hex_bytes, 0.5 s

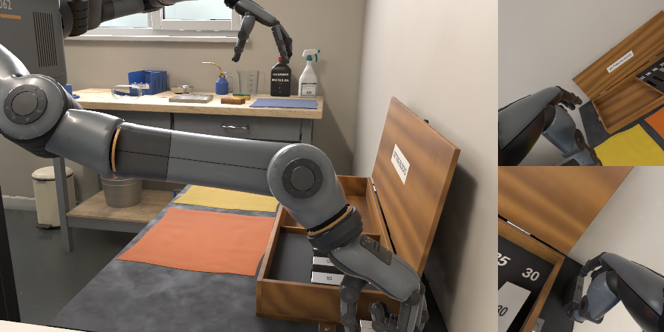R 165 337 447, 1 100 0, 94 -1 -34, 31, tips 17 14 124, 26 79 125, 6 44 75, -13 40 67. L 29 31 1050, 0 100 0, -99 0 11, 96, tips 17 13 122, 29 -106 123, 6 -107 125, -18 -107 121. Base. Camera 368, 0 27 96, 100 -1 0

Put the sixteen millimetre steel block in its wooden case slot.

8018017D8800800800DF181C9687AF7EA6C579D8007FF7C38017FF7BD800800800800800800000800800800800800800800800800800800800800800800
